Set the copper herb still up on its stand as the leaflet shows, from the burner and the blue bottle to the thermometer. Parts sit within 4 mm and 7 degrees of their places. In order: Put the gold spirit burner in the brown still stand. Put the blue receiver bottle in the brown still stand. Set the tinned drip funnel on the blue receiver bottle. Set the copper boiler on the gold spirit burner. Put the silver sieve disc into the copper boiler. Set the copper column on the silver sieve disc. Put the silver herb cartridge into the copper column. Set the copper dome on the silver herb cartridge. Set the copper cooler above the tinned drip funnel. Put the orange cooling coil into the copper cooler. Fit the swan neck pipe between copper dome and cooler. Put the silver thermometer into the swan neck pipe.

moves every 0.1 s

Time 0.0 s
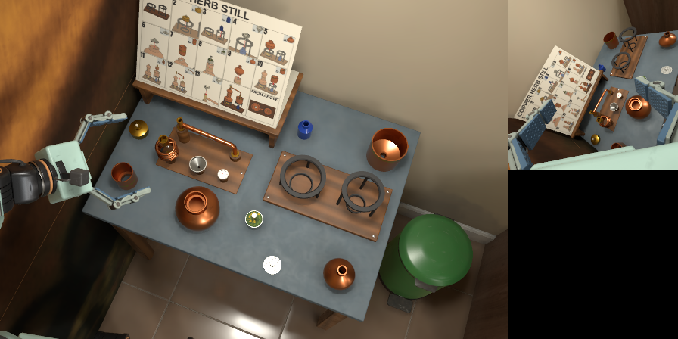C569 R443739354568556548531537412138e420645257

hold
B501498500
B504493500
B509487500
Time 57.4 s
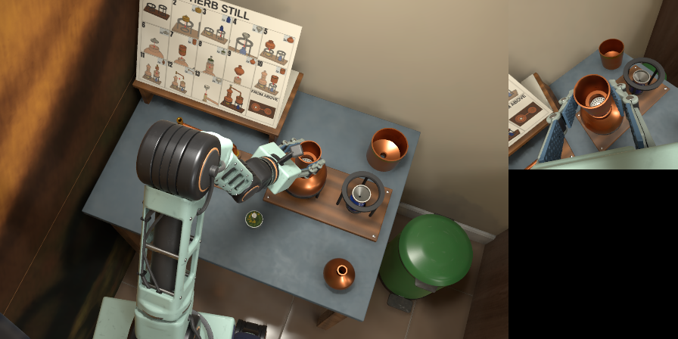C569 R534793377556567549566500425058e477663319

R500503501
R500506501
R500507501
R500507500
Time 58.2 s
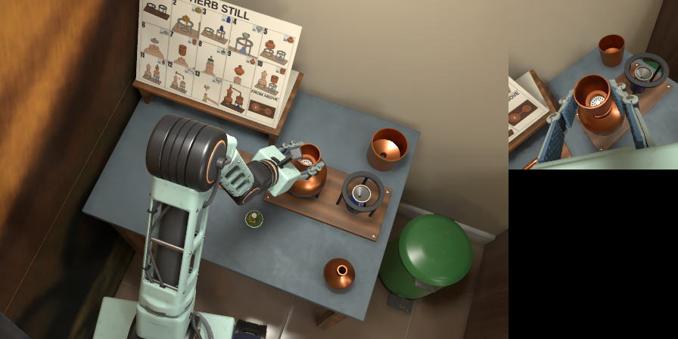C569 R534798377556567549566500425058e479667323

R500503500
hold
hold
R500500500500500500519
hold
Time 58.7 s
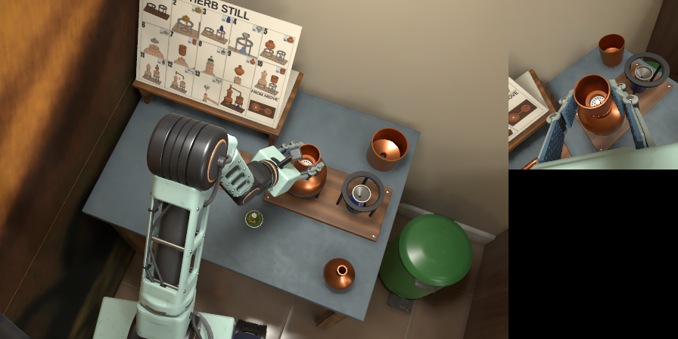C569 R534799377556566549566500425058e479668324

hold
hold
hold
hold
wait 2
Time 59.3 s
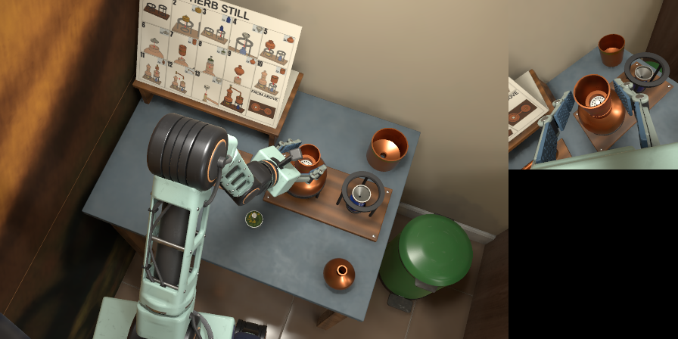C569 R534799377556566549566500425077e479668324

R498495498
R495489496
R487483492500501500500
R479483488500503501493
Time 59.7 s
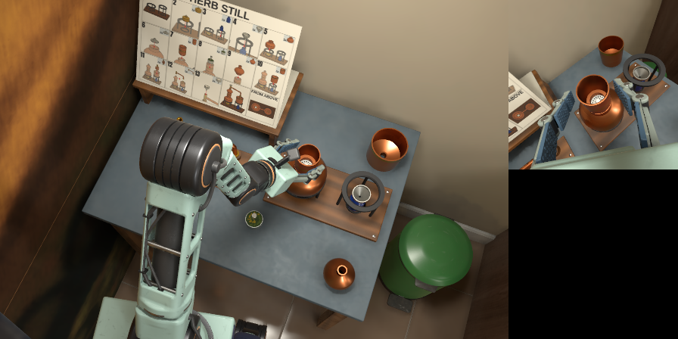C569 R531794375556567549566500425077e476664320

R469493485500504501500
R461507484499504500485
R458520485499504500500
R460527485499504500490
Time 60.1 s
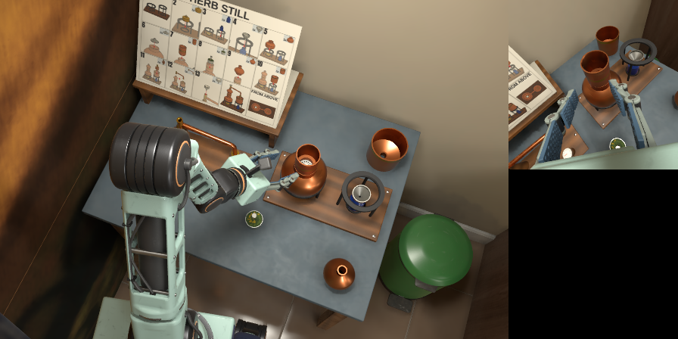C569 R515796369558567546561500421062e466663320

R463532482499504500500
R466534479500504501489
R473534475500504501500
R480535471499503501492
